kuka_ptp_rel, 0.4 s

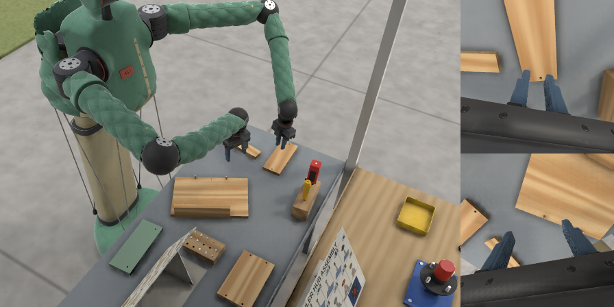R joints 92 22 -112 113 -97 70 118, 622 55 214, 0 -1 -100, -44 -90 1, 75. L joints 89 51 -118 103 86 -60 -59, 732 296 126, -3 -7 -100, 93 -36 0, 23. Torso joints 851. Base. Camera 1259 -1173 1612, -34 62 -71, 87 49 2

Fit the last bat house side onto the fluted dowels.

R: PTP_REL {A1 -3.11, A2 -10.72, A3 0.57, A4 -3.75, A5 -1.69, A6 0.31, A7 1.37}
L: PTP_REL {A1 1.18, A2 -0.36, A3 -0.18, A4 -7.15, A5 1.66, A6 -1.88, A7 -6.73}
SET_torso({t1 -2.7})
